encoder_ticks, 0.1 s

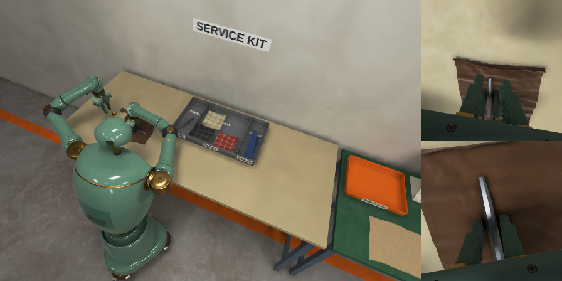R joints 111 -13 -86 69 125 -98 -166, 495 182 18, -4 23 -97, 99 14 -1, 23. L joints 131 67 -85 107 164 -136 3, 481 328 152, -1 -13 -99, 100 -6 0, 23. Torso joints 149. Base. Camera -350 -621 1287, 60 17 -78, 36 -93 7
3310,1904,1075,2833,3466,931,157,23,3543,2809,1080,3264,3910,504,2081,23,149,0,0,2048

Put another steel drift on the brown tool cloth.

3329,1908,1086,2834,3488,912,166,23,3544,2809,1080,3264,3911,503,2081,23,149,0,0,2048
